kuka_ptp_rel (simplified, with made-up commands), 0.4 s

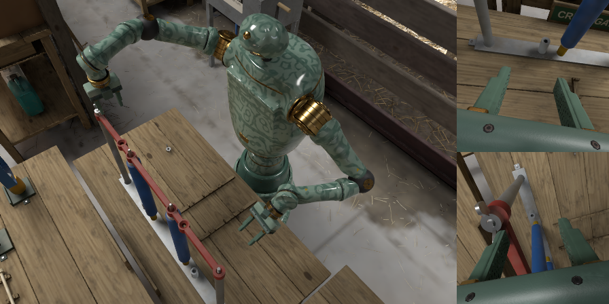R joints 123 32 -103 65 154 -125 -9, 571 -252 513, -2 -1 -100, -100 7 1, 61. L joints -23 43 6 135 34 -58 -138, 407 333 226, 78 -7 -62, -10 -100 0, 54. Torso joints 329. Base. Camera 779 697 1443, -36 -46 -81, -79 61 1

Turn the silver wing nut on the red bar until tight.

R: PTP_REL {A1 -2.01, A2 -2.74, A3 0.93, A4 -9.42, A5 -0.72, A6 -2.28, A7 -4.94}
R: GRIP(61.0)
L: PTP_REL {A1 0.00, A2 -0.04, A3 -0.02, A4 0.08, A5 -0.04, A6 -0.09, A7 0.03}
